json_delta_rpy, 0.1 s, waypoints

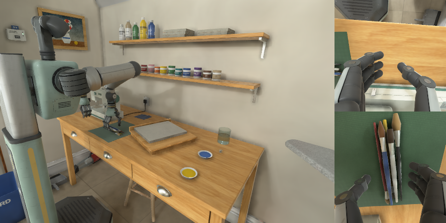R 421 42 42, 0 -1 -100, -100 2 0, 81, tips 0 -52 146, 23 47 147, 0 47 147, -23 47 147. L 343 316 87, -1 0 -100, 0 100 0, 30, tips 0 25 145, 23 -23 147, 0 -23 147, -23 -23 146. Base. Camera -264 -1041 551, 74 60 -30, 64 -77 3

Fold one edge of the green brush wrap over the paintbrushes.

{"right": {"position": {"x": 1.3, "y": -1.5, "z": -20.0}, "rotation": {"roll": 0.0, "pitch": 0.3, "yaw": 0.0}, "grip": 0.62, "thumb": {"thumb_x": 0.0, "thumb_y": 2.2, "thumb_z": -0.5}, "index": {"index_x": 0.0, "index_y": -2.1, "index_z": 0.0}, "middle": {"middle_x": 0.0, "middle_y": -1.5, "middle_z": 0.3}, "ring": {"ring_x": 0.0, "ring_y": -1.4, "ring_z": 0.0}}, "left": {"position": {"x": 0.2, "y": 0.5, "z": 0.3}, "thumb": {"thumb_x": 0.0, "thumb_y": 0.5, "thumb_z": 0.1}, "index": {"index_x": 0.0, "index_y": -0.1, "index_z": -0.1}, "middle": {"middle_x": 0.0, "middle_y": -0.1, "middle_z": 0.2}, "ring": {"ring_x": 0.0, "ring_y": -0.1, "ring_z": -0.1}}, "base": {"forward": -0.3, "left": 0.7, "turn_left": 0.0}}
